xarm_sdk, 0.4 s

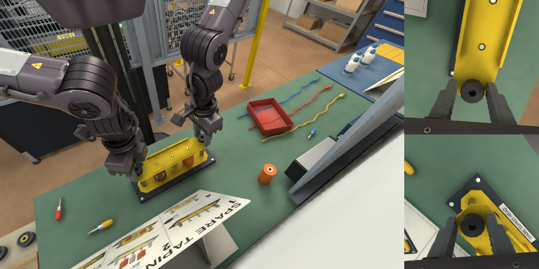R 461 -105 116, 0 0 -100, -79 61 0, 38. L 462 110 116, 0 0 -100, -99 -12 0, 38. Base. Camera 760 -99 581, -52 36 -78, 54 84 3
right.set_servo_cartesian([461.1, -104.6, 116.3, -179.9, 0.0, -127.7])
right.set_gripper_position(292)
left.set_servo_cartesian([462.1, 109.7, 116.4, -179.9, 0.1, -83.0])
left.set_gripper_position(292)
base.move(0.0, 0.0, 0.0)

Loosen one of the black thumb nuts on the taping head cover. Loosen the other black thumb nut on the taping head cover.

right.set_servo_cartesian([461.3, -105.1, 115.7, -179.9, 0.1, -150.3])
right.set_gripper_position(115)
left.set_servo_cartesian([461.9, 109.9, 116.0, -180.0, 0.1, -105.7])
left.set_gripper_position(115)
base.move(0.1, 0.0, 0.0)
